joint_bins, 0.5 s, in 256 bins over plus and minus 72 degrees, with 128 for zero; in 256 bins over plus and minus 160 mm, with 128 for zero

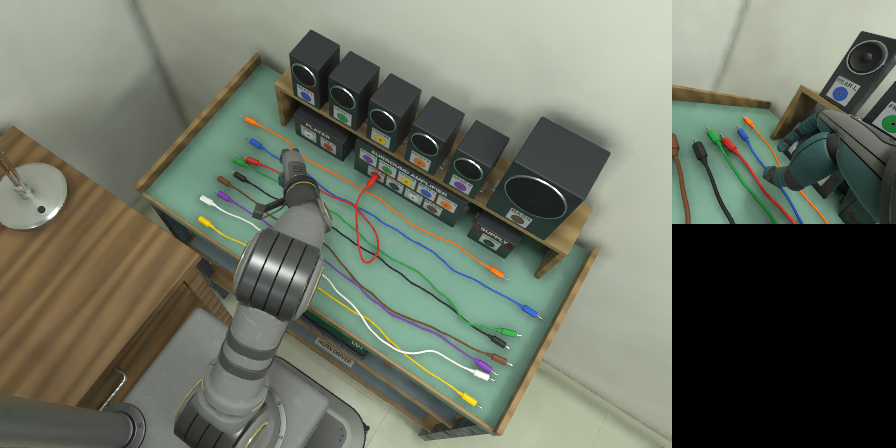R joints 1 33 17 121 -47 -33 36, 488 232 75, 11 45 -88, 82 46 34, 13, tips 13 21 104, 13 58 106, 6 37 62. Torso joints 588. Base. Camera 111 -148 1062, 32 21 -92, 56 -83 0

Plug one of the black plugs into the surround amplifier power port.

119 134 134 130 162 127 137 44 128 128 128 128 128 128 128 128 128 128 128 128 128
